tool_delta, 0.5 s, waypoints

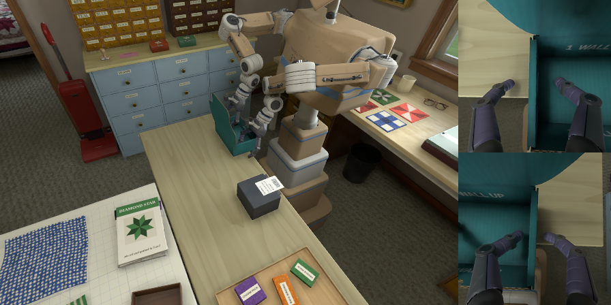R -5 753 976, -42 89 -21, -44 0 90, 33, tips 0 -27 145, 0 23 145. L 71 762 798, -46 84 -28, -47 4 88, 70, tips 0 44 146, 0 -43 146. Base. Camera 781, 0 70 71, 100 0 0

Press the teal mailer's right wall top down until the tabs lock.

R527509463501500500536t500484502i500520501 L494498509503499502503t500503501i500499500 B500500500
